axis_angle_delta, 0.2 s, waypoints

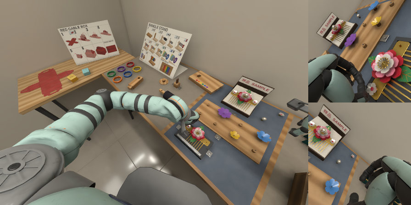R 421 -323 993, 0 0 -100, 77 -64 0, 16, tips 14 19 90, 14 59 92, 5 37 62. L 422 -36 851, 0 0 -100, -70 72 0, 0, tips 14 -33 90, 17 -41 90, 6 -37 58. Base. Camera 162 26 1316, 57 24 -79, 32 -94 -6

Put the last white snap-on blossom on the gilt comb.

right position: 0.0 0.0 -0.1; rotation: -0.16 0.73 -0.66 0.2; thumb: 0.0 0.0 0.0; index: 0.0 -0.1 0.0; middle: 0.0 0.0 0.0
left position: 0.0 0.0 0.2; rotation: 0.20 0.98 0.06 0.1; thumb: 0.1 -0.8 -0.4; index: 0.0 0.6 -0.4; middle: 0.0 0.0 -0.1
base: 0.0 0.0 0.0
